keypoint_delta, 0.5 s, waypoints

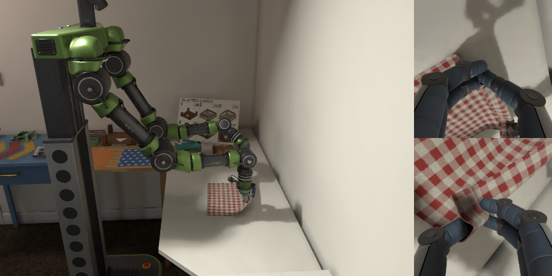R 193 842 1343, 26 82 51, 38 -57 73, 0, tips 0 -3 141, 12 5 144, -12 5 144. L 202 807 1577, 26 95 -17, 80 -31 -51, 0, tips 0 3 143, 12 -4 145, -12 -7 145. Base. Camera 914, 0 38 92, 100 0 0

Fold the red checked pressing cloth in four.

R479503493506495506506494505t500519489i500483492m500484491 L471490503508496494509498494t500494497i500506498m500507497 B500500500
